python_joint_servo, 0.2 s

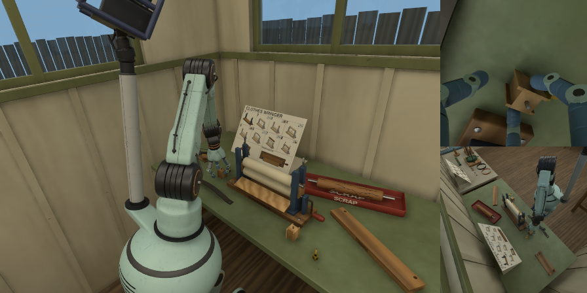R joints -37 29 116 -26 23 60, 345 267 43, 11 0 -99, 99 0 11, 54, tips 0 -42 147, 27 16 148, -27 16 148. Torso joints 208. Base. Camera -347 -580 740, 57 68 -45, 74 -67 -8
arm.servo_j([-0.647, 0.510, 2.030, -0.446, 0.409, 1.044])
arm.gripper.move(0.054)
arm.move_thumb(0.000, -0.042, 0.147)
arm.move_index(0.027, 0.016, 0.148)
arm.move_middle(-0.027, 0.016, 0.148)
torso.move(0.208)
base.move(0.000, 0.000, 0.000)

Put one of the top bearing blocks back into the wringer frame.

arm.gripper.move(0.050)
arm.move_index(0.024, 0.014, 0.148)
arm.move_middle(-0.024, 0.014, 0.149)
